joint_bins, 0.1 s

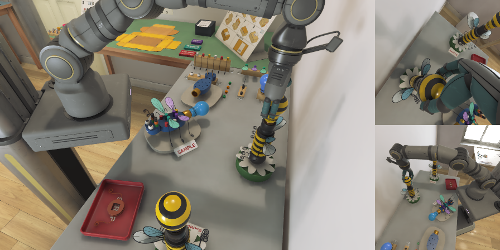R joints 10 50 -23 49 9 86 108, 561 -198 267, 34 33 -88, -62 -62 -48, 50, tips 13 7 104, 20 69 105, 5 69 105. Torso joints 577. Base. Camera 286 -567 594, 11 71 -70, 99 -16 -2

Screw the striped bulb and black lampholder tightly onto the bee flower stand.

127 130 126 126 132 131 150 110 127 126 129 128 128 128 128 128 128 128 128 128 128
